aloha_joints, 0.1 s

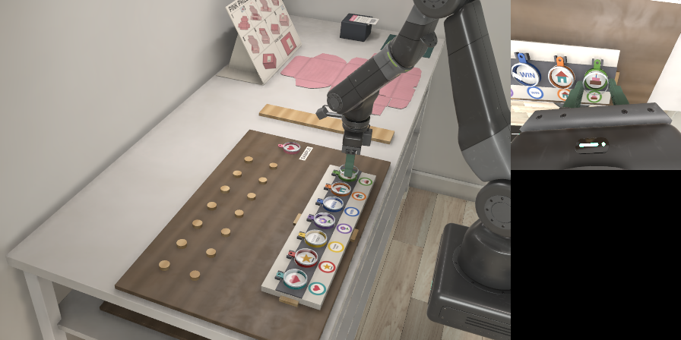R joints 23 39 100 0 41 -32, 433 -230 64, 0 0 -100, 15 -99 0, 48. Torso joints 447. Base. Camera 223 1006 886, 30 -77 -56, -93 -37 2
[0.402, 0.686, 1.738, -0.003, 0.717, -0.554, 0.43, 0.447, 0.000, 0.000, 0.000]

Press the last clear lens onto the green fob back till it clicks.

[0.402, 0.687, 1.738, -0.003, 0.717, -0.554, 0.35, 0.447, 0.000, 0.000, 0.000]
